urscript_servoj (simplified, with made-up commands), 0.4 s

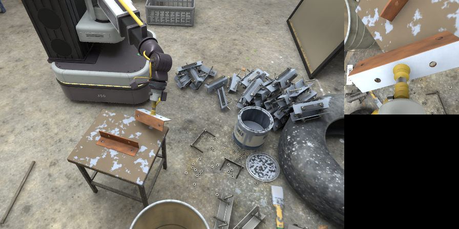R joints 55 86 57 70 -30 -62 -88, 379 -610 393, -11 -60 -79, -69 62 -37, 0. Torso joints 85. Camera 516 -1194 1091, -7 64 -76, 100 10 -1
servoj([0.9539, 1.5071, 0.057, 0.070, -0.5223, -1.0748, -1.5345])
rq_move(255)
set_torso([0.085])

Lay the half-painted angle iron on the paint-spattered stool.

servoj([1.0382, 1.4455, 0.051, 0.064, -0.6521, -0.9508, -1.8721])
